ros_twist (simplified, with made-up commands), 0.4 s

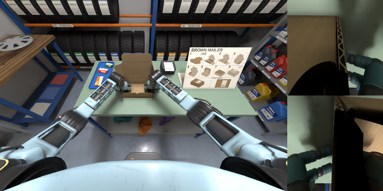R 623 -65 884, 38 3 -93, -6 100 1, 3, tips 19 -9 108, 19 10 107, -19 8 108, -19 -11 107. L 611 155 884, 39 -1 -92, 1 100 0, 3, tips 19 9 108, 19 -10 108, -19 -10 108, -19 9 108. Base. Head 0 55. Camera 127 1 1490, 57 0 -82, 0 -100 0

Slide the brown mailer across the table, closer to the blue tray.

right_twist: {linear: {x: 0.000, y: 0.000, z: 0.009}, angular: {x: 0.00, y: 0.00, z: 0.00}}
right_gripper: {position: 0.000}
right_thumb: {thumb_x: 0.000, thumb_y: -0.018, thumb_z: 0.011}
right_index: {index_x: 0.000, index_y: 0.027, index_z: 0.028}
right_middle: {middle_x: 0.000, middle_y: 0.025, middle_z: 0.026}
right_ring: {ring_x: 0.000, ring_y: -0.030, ring_z: 0.030}
left_twist: {linear: {x: -0.001, y: -0.001, z: 0.006}, angular: {x: 0.00, y: 0.00, z: 0.00}}
left_gripper: {position: 0.000}
left_thumb: {thumb_x: 0.000, thumb_y: 0.017, thumb_z: 0.018}
left_index: {index_x: 0.000, index_y: -0.025, index_z: 0.028}
left_middle: {middle_x: 0.000, middle_y: -0.029, middle_z: 0.031}
left_ring: {ring_x: 0.000, ring_y: 0.027, ring_z: 0.030}
cmd_vel: {linear: {x: 0.000, y: 0.000}, angular: {z: 0.000}}
head: {pan: 0.00, tilt: 0.00}
